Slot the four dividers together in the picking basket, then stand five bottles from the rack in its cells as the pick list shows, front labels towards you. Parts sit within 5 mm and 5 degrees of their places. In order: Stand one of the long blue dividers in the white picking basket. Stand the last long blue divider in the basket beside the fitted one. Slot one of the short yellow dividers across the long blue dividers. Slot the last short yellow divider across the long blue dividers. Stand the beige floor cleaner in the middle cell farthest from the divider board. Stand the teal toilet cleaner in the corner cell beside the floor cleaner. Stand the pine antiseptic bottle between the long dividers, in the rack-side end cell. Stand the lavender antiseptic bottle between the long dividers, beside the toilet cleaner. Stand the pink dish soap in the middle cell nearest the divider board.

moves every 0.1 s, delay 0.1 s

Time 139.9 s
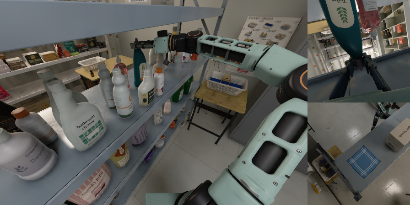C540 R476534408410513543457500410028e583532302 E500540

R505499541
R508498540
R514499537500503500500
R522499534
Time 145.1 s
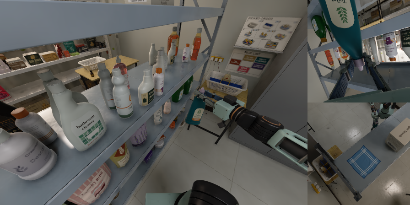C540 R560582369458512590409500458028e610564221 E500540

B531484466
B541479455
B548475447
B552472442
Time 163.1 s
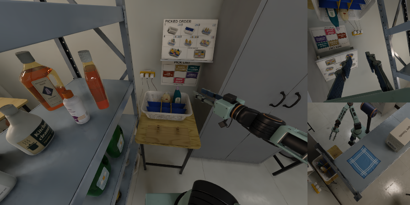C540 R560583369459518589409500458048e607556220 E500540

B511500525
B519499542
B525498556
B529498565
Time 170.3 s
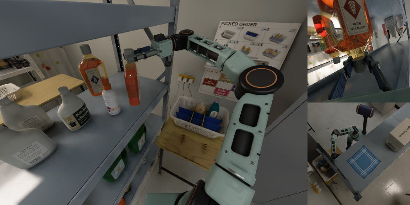C540 R472537371409516461539500408039e573542320 E500540

R500499501
R503494499500501499500
R509489495500502499500
R520487486499503499500
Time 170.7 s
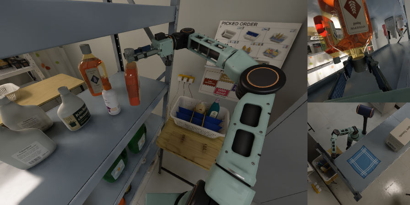C540 R473536370409518462539500408039e574541319 E500540

R528487478500504500500
R533488475500505501500
R533489476500505501500
R533490476500504500500
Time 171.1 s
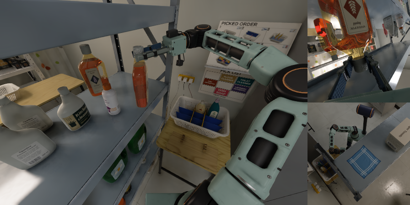C540 R485532362407518469531500405038e583536306 E500540

R533491475500504500500
R532495476500504500500
R532499477500505501500
R530501483500508501500
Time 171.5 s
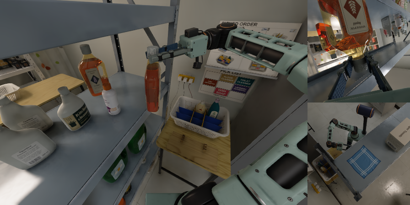C540 R499531352405518477524500403038e593532288 E500540

R529501491500511501500
R528501500500514500500
R526502507499516500500
R525504510500517500500
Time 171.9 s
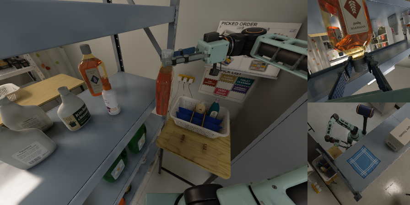C540 R511532350402518496504500400038e598531269 E500540

R525507509500517501500
R526514509500517501500
R526521509499517500500
R525527509499518500500
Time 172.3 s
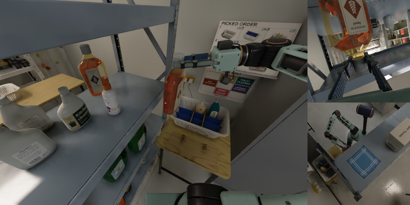C540 R522538354404517522478500403038e599531253 E500540

R525528508500518500500
R525529508500517500500e497504471
R526529509499517500500
R525529509499517500500
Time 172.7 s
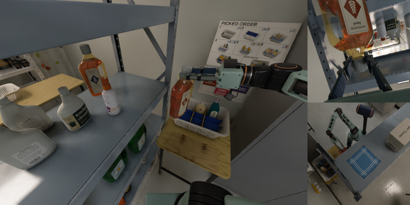C540 R533552359414517548452500412038e599534239 E500540

R525529509499517500500
R526529509499518501500
R526529509500518501500
R525529508500517500500
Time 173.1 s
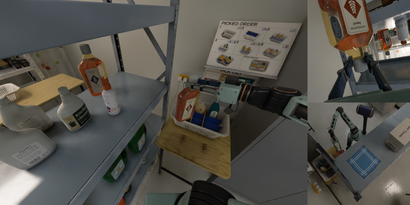C540 R546567364432517572427500431038e600541227 E500540

R526529508499517500500
R525528508499517501500
R523526507500516501500
R517518505500512501500
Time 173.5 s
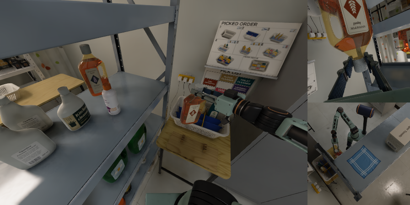C540 R556579367451518585413500450038e604548222 E500540

R510510503499507501500
R503504501
R500500500
R500497499501500500500
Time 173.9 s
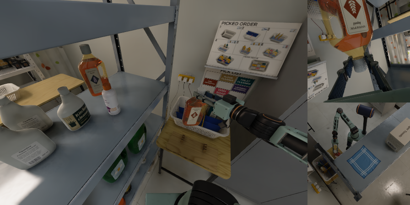C540 R560584368459518589409499458038e607556221 E500540

R500497499
hold
B499500499
B490498496
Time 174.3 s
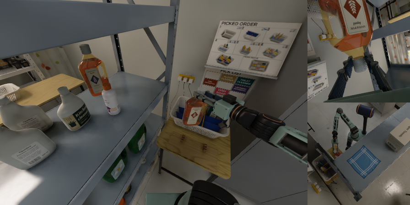C540 R560584368459518589409500458038e607556221 E500540

B476494490
B463491485
B460491483
B467493486
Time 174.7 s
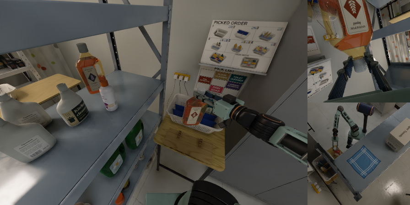C540 R560584369459518589409500458038e607556221 E500540

B482496493
hold
R499499502501500501500
hold
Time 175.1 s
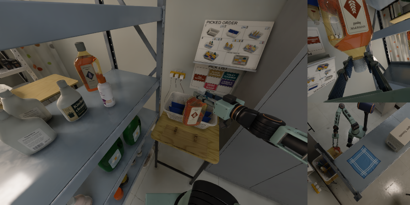C540 R560584368459518589409500458038e607557220 E500540

hold
hold
hold
R500499504500501500500
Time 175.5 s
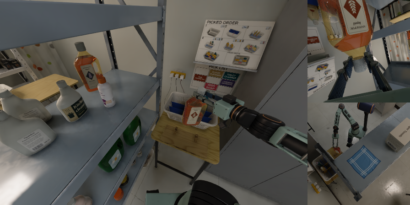C540 R560584368459518589409500458038e607557221 E500540

R499501512500502501500
R498505524501504501500
R498508534501506501500
R499510542500508501500
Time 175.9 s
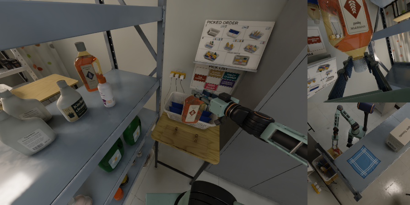C540 R559587378464517592407500464038e614564232 E500540

R498511548500509501500
R497511550500509501500e516537562
R497512551500509501500
R497512550500509501500
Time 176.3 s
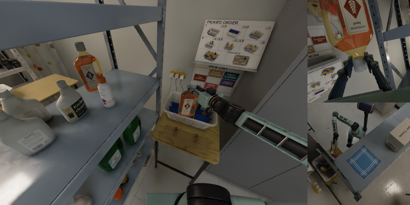C540 R558592397475518595403500475038e621576251 E500540

R497511550501509501500e496525560
R497511550501509500500e490524560
R498511549500509500500e487521555
R497511549500509501500e483517553
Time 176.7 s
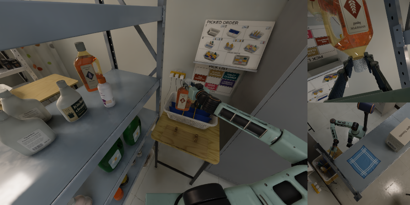C540 R557599420488518598401500488038e620587278 E500540

R497510549501509501500
R498512546501509500500e478516545
R500515541500508500500e476517541
R502523532500505500500e481521528
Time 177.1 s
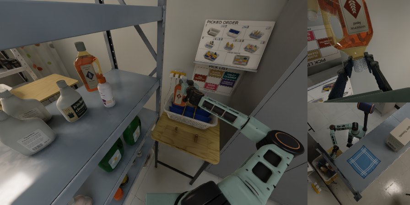C540 R556607444503519598400499503038e608596305 E500540

R503526522e487522516
R505522512e493517507
R503513505e496512503
R501503501e498503502
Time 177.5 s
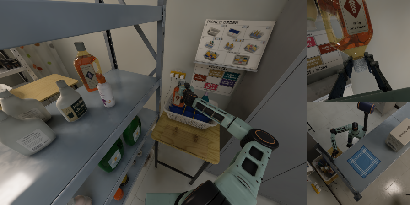C540 R558617450505519598400499505038e605603309 E500540

hold
hold
hold
hold
